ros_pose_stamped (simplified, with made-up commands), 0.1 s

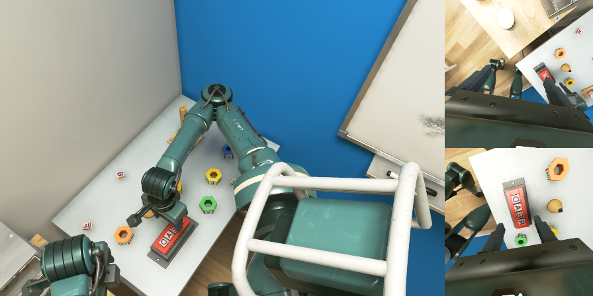R 298 -266 150, -1 1 -100, 77 -64 -1, 62. L 411 -66 304, 0 0 -100, 0 -100 0, 110. Base. Camera 221 101 1018, -9 -56 -82, -99 11 4
right_pose: {position: {x: 0.2981, y: -0.2660, z: 0.1500}, orientation: {x: -0.905, y: -0.425, z: 0.000, w: 0.006}}
right_gripper: {position: 0.0618}
left_pose: {position: {x: 0.4112, y: -0.0662, z: 0.3043}, orientation: {x: -1.000, y: 0.000, z: 0.000, w: 0.000}}
left_gripper: {position: 0.1100}
base: {forward: 0.0000, left: 0.0000, turn_left: 0.000}

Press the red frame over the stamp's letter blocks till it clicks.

right_pose: {position: {x: 0.2979, y: -0.2660, z: 0.1638}, orientation: {x: -0.905, y: -0.425, z: 0.001, w: 0.007}}
left_pose: {position: {x: 0.4113, y: -0.0662, z: 0.3042}, orientation: {x: -1.000, y: 0.000, z: 0.000, w: 0.000}}
